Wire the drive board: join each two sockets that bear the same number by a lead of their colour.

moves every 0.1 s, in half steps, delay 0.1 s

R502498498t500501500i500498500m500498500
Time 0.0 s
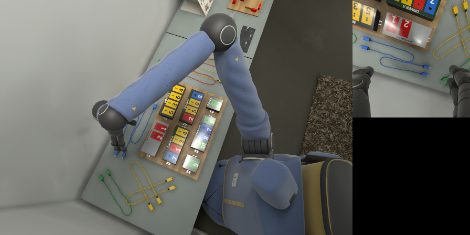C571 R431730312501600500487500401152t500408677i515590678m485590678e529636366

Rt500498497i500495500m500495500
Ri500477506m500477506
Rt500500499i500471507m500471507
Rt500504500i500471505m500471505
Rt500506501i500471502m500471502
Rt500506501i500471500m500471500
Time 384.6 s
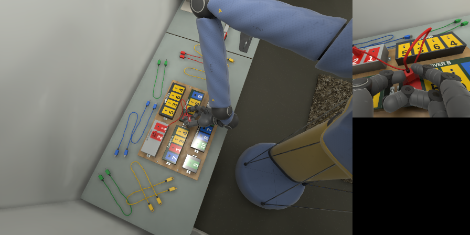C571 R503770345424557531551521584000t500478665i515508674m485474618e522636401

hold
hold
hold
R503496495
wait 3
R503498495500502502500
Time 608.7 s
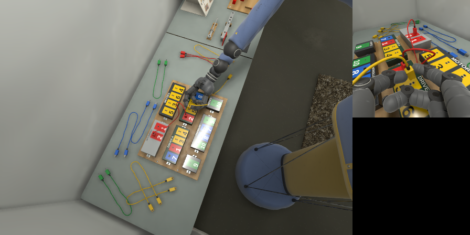C571 R507766356441552438435515574000t500482665i515511675m485474618e621651466

hold
hold
R500480502505496503500
R501462506510490508500
R499456515522482518500
R500464520531474524500
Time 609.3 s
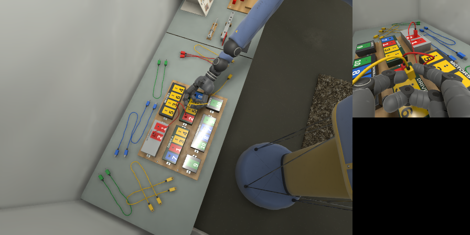C571 R507763357442552438432511573000t500482665i515511675m485474618e623648467

R499472525536470527500e504466509
R498482529539468529500
R497488527539466529500
R499490527537466529500
R499490527537466529500
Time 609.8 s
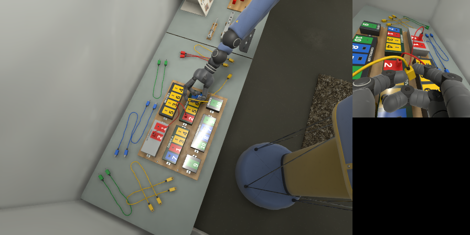C571 R506757364444557439418472549000t500482665i515511675m485474618e624641469

R499492525536468527500
R499492523536466527500
R499494523534464528500
R499496523534464528500
R499496523536464527500e494484501
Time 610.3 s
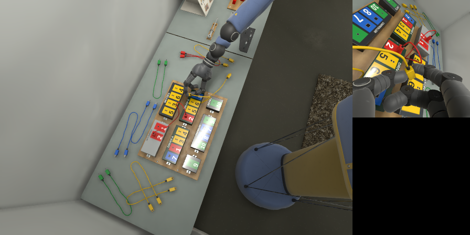C571 R505756371447561441420440510000t500482665i515511675m485474618e625637470

R499496523536464527500e494484501
R497496523534464528500e496488501
R499500523534462526500e496490501
R499498523534462526500e494492499
R498498521534462526500e494492499
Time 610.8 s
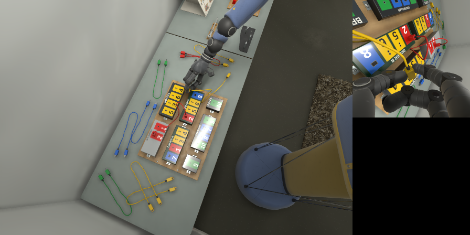C571 R504756378450565443442426465000t500482665i515511675m485474618e625633471

R497500523534462526500e494492499
R495504524532460526500e489494498
R493506524532460526500e485494497
R492510522532460526500e483498495
R490514520531460524500e478496494
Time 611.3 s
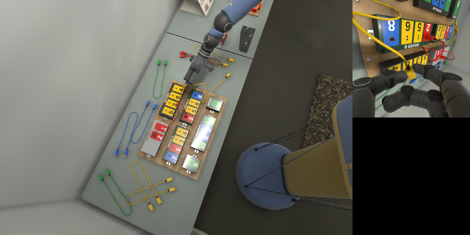C571 R502757385454569445479431430000t500482665i515511675m485474618e623631470

R487520517531458524500
R484526511530460525500
R482528504522468520500
R485528497515478513500
R493518495509490506500
